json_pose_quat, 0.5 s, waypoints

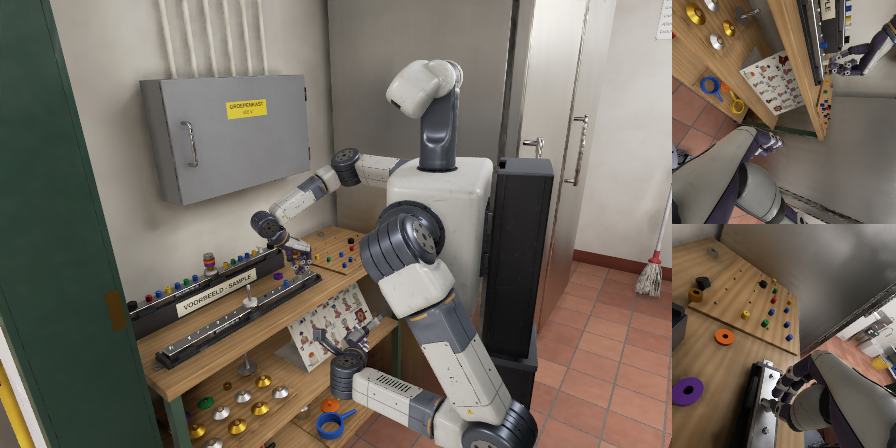R 530 -245 67, -2 -3 -100, -53 -85 4, 1, tips 15 39 125, 24 55 125, 6 54 126, -10 40 66, -22 39 60. L 215 -46 53, -29 -92 26, -64 38 66, 96, tips 15 12 123, 21 -106 124, 4 -106 125, -13 -107 122, -28 -104 102. Base. Camera -86 813 662, 38 -86 -34, -92 -39 -4
{"right": {"position": [0.530, -0.245, 0.067], "rotation": [0.019, 0.961, -0.277, -0.006], "gripper": 0.001, "thumb": [0.015, 0.039, 0.125], "index": [0.024, 0.055, 0.125], "middle": [0.006, 0.054, 0.126], "ring": [-0.010, 0.040, 0.066], "little": [-0.022, 0.039, 0.060]}, "left": {"position": [0.215, -0.046, 0.053], "rotation": [0.766, 0.517, -0.323, 0.201], "gripper": 0.096, "thumb": [0.015, 0.012, 0.123], "index": [0.021, -0.106, 0.124], "middle": [0.004, -0.106, 0.125], "ring": [-0.013, -0.107, 0.122], "little": [-0.028, -0.104, 0.102]}, "base": [0.000, 0.000, 0.000]}

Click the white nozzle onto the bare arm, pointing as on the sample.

{"right": {"position": [0.529, -0.246, 0.056], "gripper": 0.000, "thumb": [0.016, 0.049, 0.122], "index": [0.023, 0.049, 0.124], "middle": [0.006, 0.048, 0.124], "ring": [-0.010, 0.040, 0.063], "little": [-0.021, 0.039, 0.057]}}
